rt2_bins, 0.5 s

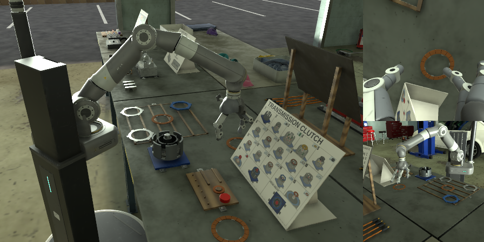R 482 -472 920, 0 0 -100, 95 -32 0, 99, tips 0 -62 176, 30 124 157, 0 60 178, -30 125 157. Base. Camera -612 -1086 1601, 69 57 -45, 64 -77 0

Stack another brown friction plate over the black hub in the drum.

0 161 107 107 128 128 174 89 128 128 128 128 128 128 128 128 128 128 128 128 128 128 128
